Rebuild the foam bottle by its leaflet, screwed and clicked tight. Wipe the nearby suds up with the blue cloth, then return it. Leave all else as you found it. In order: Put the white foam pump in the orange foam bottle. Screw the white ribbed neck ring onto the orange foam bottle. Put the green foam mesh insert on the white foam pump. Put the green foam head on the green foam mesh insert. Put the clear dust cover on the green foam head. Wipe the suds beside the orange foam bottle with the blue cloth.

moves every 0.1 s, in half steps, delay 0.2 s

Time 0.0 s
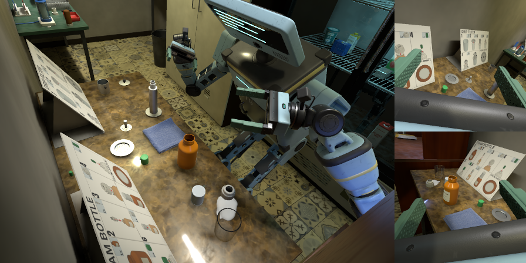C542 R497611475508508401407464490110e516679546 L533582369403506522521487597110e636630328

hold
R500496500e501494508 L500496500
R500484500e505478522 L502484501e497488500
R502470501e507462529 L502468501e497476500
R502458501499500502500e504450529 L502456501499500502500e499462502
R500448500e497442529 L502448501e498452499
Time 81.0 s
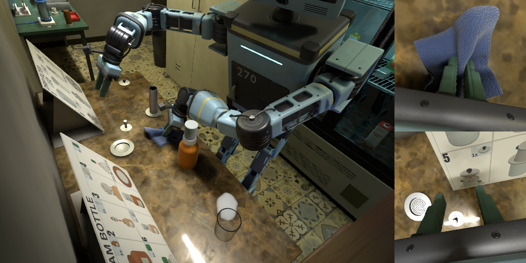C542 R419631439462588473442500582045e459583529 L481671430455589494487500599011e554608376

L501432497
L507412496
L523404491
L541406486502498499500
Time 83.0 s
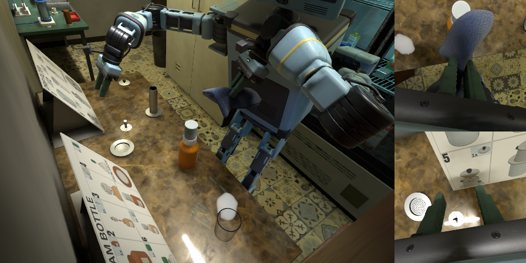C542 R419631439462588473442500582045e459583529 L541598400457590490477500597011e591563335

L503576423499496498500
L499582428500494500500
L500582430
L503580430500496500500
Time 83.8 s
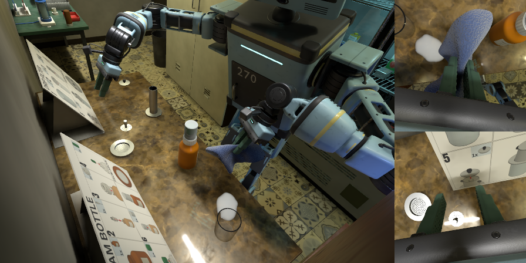C542 R419631439462588473442500582045e459582529 L543631368459590488472500596011e626589327

L499582435500496500500
L501582444500496500500
L500578461
L500572478
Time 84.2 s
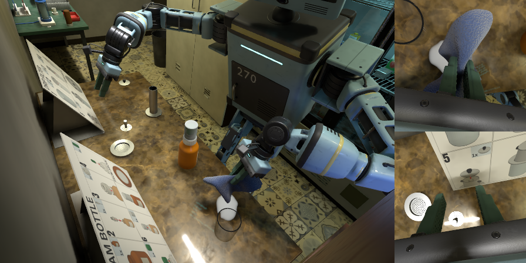C542 R419631439462588473442500582045e459582529 L543649353460591488470500595011e635596329

L500570490
L501568497e495526506
L500556500e493520504
L500542500
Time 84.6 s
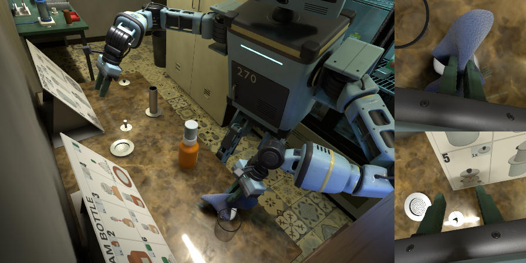C542 R419631439462588473442500582045e459582529 L543665350460591487470500595011e636602330

L500522500
hold
hold
hold
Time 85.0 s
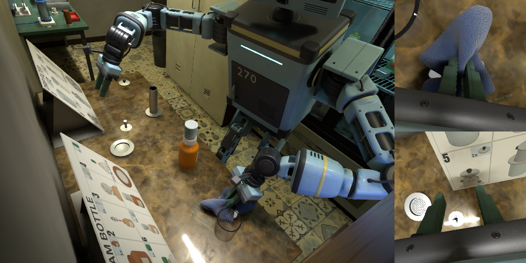C542 R419631439462588473442500582045e459582529 L543670350459590487470500595011e636604331

hold
L495506486
L490504471
L505504465
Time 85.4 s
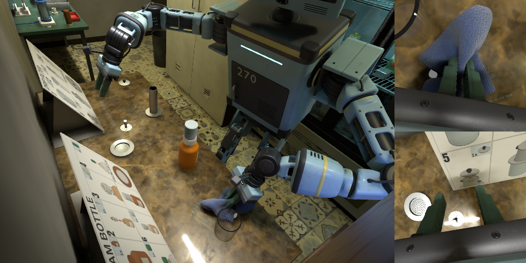C542 R419631439462588473442500582045e459582529 L543670350459590487470500595011e636604331

L531502471
L542504498
L537504533
L518504555
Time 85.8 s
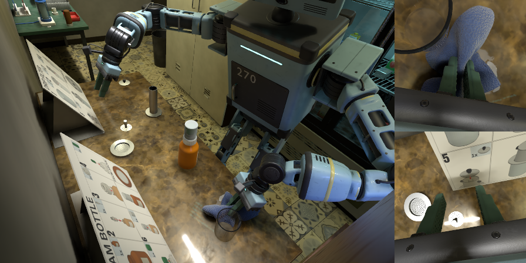C542 R419631439462588473442500582045e459582529 L547670345459590487470500595011e641602331

L502504564
L484504562
L468504553
L455502526
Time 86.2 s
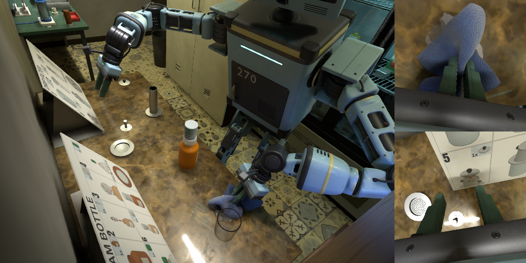C542 R419631439462588473442500582045e459582529 L548670357459590487470500595011e638606332

L448502492
L454502464
L464502447
L480502439
